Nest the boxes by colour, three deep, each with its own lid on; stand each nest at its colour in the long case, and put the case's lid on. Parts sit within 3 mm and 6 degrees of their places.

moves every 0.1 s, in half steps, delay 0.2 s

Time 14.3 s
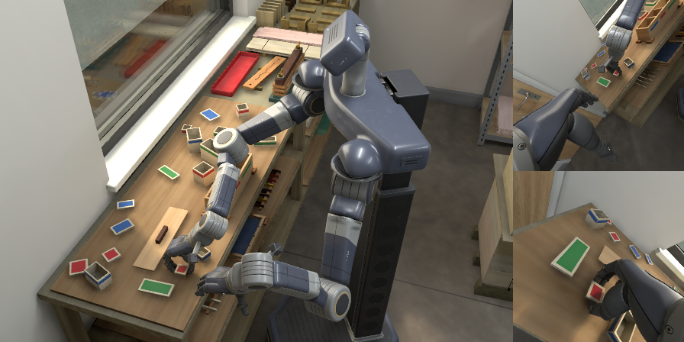C540 R437821518500600500403500526035t515522625i524572626m506572625r490540566l479539560e477755588 L478771452500600500577500437096t515512623i521394624m504394625r487393622l472396602e542775455

Rt502521494i499492498m500492497l501500497
Rr500500497
Rt502521494i499487497m499488497r500500497l501501497
Rr500500497
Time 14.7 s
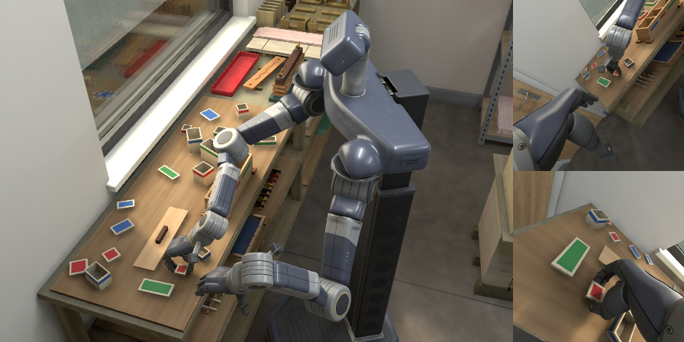C540 R438821518500600500403500526032t515524624i524571626m506571625r490540564l479539557e477755588 L478771452500600500577500437096t515512623i521394624m504394625r487393622l472396602e542775455

Rr500500497l500500498
Rm500489496r500500497l500500498
R501496503
R500476504r500501497l500501498e492484503
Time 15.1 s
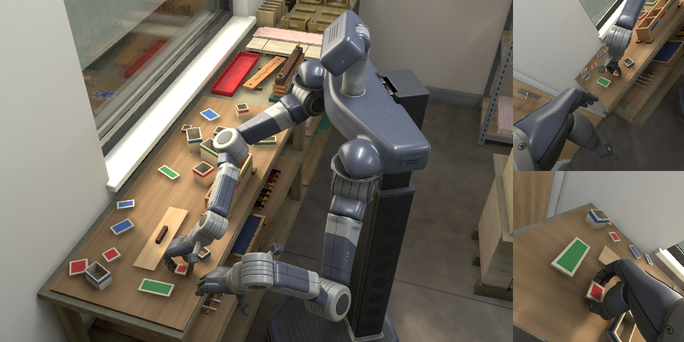C540 R438821518500600500403500526031t515524624i524570626m506570625r490540560l479540554e477755588 L478771452500600500577500437096t515512623i521394624m504394625r487393622l472396602e542775455

R500452509e486476511
R498434526498504499500e480476526
R498426544498508499500i498489497r499501499l500501499e479476541
R495430567498512499500e480480557
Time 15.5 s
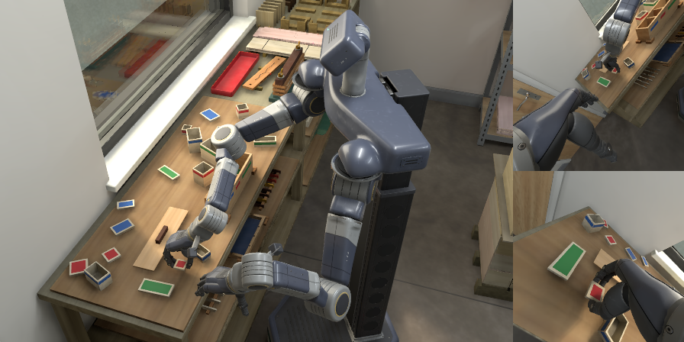C540 R437814519500600500404500526031t515524624i524570625m506570625r490541557l479541552e475752589 L478771452500600500577500437096t515512623i521394624m504394625r487393622l472396602e542775455

R495442585498514499500e484486568
R494458596498518499500r500502499e491494576
R494472602499522497500e499500578
R494484605499524497500e506506577
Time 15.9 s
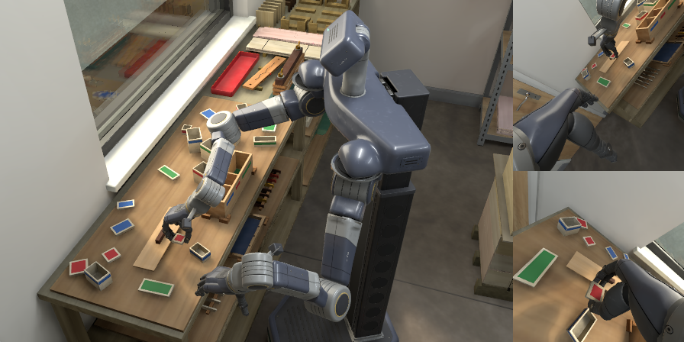C540 R436800535500600498407501536031t515524624i523570625m506570625r490542557l478542551e471748602 L478771452500600500577500436096t515512623i521394624m504394625r487393622l472396602e542776455

R494490605498524499500e512510578
R494496606498524499500e517510578
R494498606498524499500e521510578
R494498606497526501500e526508573
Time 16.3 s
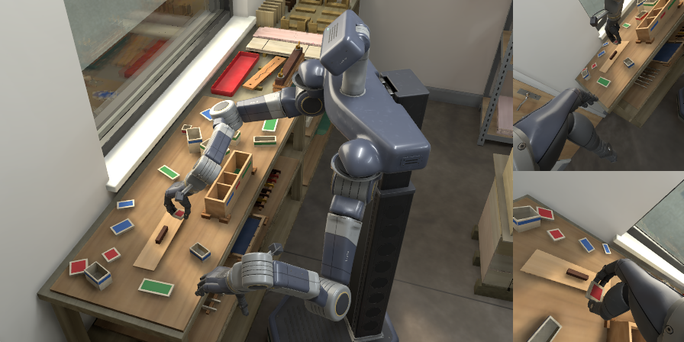C540 R434797560501600496416503554031t515524624i523570625m506570625r490543556l478542551e473750625 L478771452500600500577500437096t515512623i521394624m504394625r487393622l472396602e542775455

R494500606497526501500e531508572
R494500606498524499500e535506569
R494500606498524499500e538506566
R494498606497526501500e539504560
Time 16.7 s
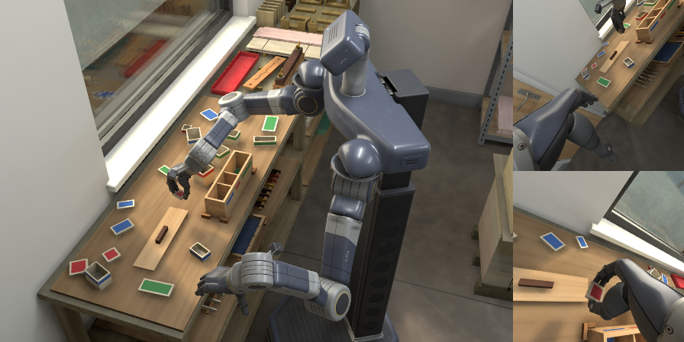C540 R432797581500600494426504568031t515524624i523570625m506570625r490543556l478542551e478751638 L478771452500600500577500437096t515512623i521394624m504394625r487393622l472396602e542775455

R494498605497526501500e541502556
R494500605497524501500e542502550
R494500605497524501500e542500546
R494498605499524502500e542500541
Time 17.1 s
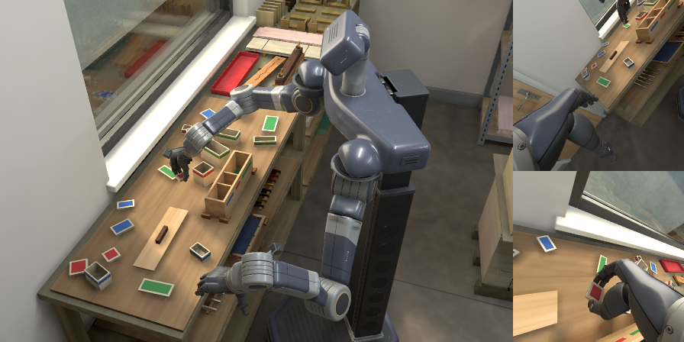C540 R430797604498600492441506580031t515524624i523570625m506570625r490543556l478542551e487752652 L478771452500600500577500437096t515512623i521394624m504394625r487393622l472396602e542775455

R494498606499526502500e539498538
R494500605497526501500e538496532
R493498604497524501500e535496529
R494498605499524502500e532496525
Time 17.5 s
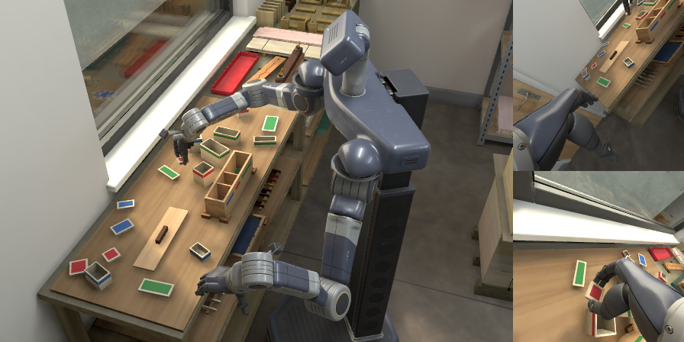C540 R428797628495599490457507590031t515524624i523570625m506570625r490543556l478542551e497753662 L478771452500600500577500437096t515512623i521394624m504394625r487393622l472396602e542775455

R494500605499526502500e528496521
R494498605499526502500e523494516
R495498603499524502500e520492514
R495498603498524504500t501521494i500489497e514492512
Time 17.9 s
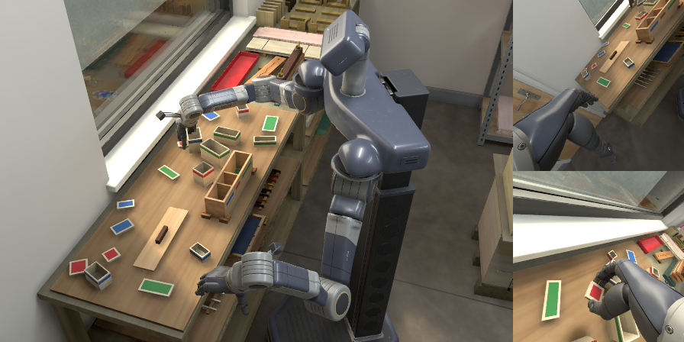C540 R426797651493599490475508597031t515524624i523570625m506570625r490543556l478542551e505752668 L478771453500600500577500437096t515512623i521394624m504394625r487393622l472396602e542775455

R494498605498524504500e509490509
R494498605499526502500e502488505
R494500602499526502500e495488502
R494506600498524504500e488486501
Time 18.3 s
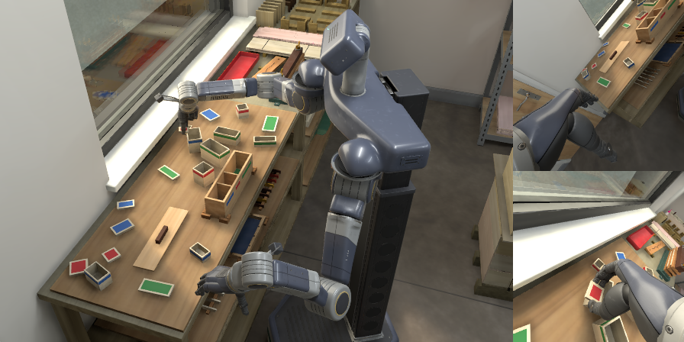C540 R424797678489599490496510599031t515523624i524569625m506570625r490543556l478542551e508749671 L478771453500600500577500437096t515512623i521394624m504394625r487393622l472396602e542775455

R494514597500522504500
R496532583501518503500
R498550562502514501500
R499554533
